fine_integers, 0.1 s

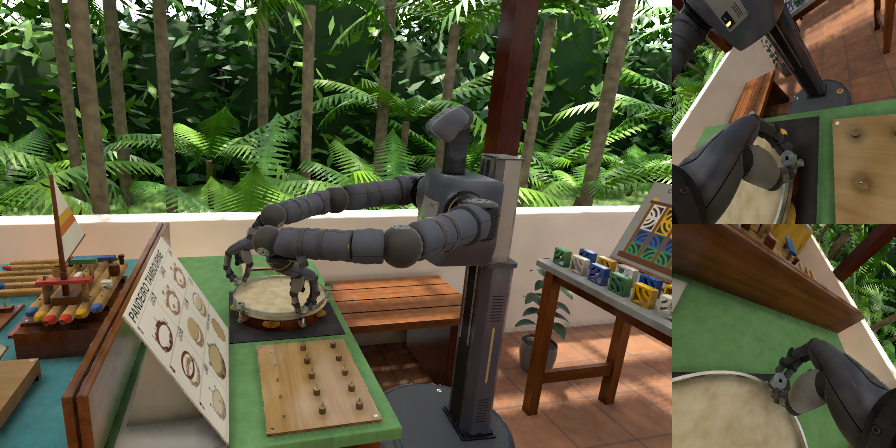R 710 33 72, 0 0 -100, 90 -43 0, 20, tips 15 29 124, 24 65 126, 6 63 125, -10 43 56, -22 42 51. L 537 242 70, 0 0 -100, 80 60 0, 20, tips 15 -28 124, 23 -63 125, 6 -64 125, -10 -43 56, -22 -42 51. Base. Camera 652 1300 581, -17 -95 -26, -99 17 4
70983,3301,7172,-26571,-16738,12,2015,1528,2907,12380,2432,6499,12559,616,6344,12522,-1003,4308,5577,-2191,4165,5104,53678,24245,7020,-14079,-28048,-50,1999,1528,-2826,12444,2338,-6263,12462,611,-6389,12534,-983,-4322,5572,-2216,-4193,5055,0,0,0

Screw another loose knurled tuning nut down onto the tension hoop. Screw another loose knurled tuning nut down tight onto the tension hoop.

70983,3260,7137,-24079,-20168,7,2807,1529,2451,12381,2430,6946,12509,616,6900,12472,-1034,4252,5581,-2149,4166,5098,53705,24299,7045,-10183,-29689,-47,2786,1529,-2381,12443,2340,-6825,12465,611,-6899,12537,-995,-4255,5601,-2185,-4194,5052,-1,0,-1
